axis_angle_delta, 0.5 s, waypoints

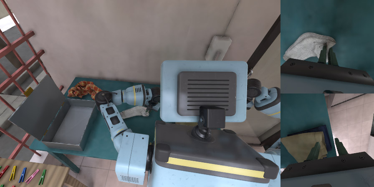R 428 -263 903, 0 0 -100, 2 -100 0, 49. L 481 214 742, 6 19 -98, -29 -94 -20, 8. Base. Camera -107 202 1569, 67 8 -74, 14 -99 2

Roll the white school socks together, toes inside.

right position: 0.0 0.0 0.0
left position: 0.0 -1.3 0.8; rotation: -0.97 0.24 0.00 5.1; gripper: 0.7
base: 0.0 0.0 0.0
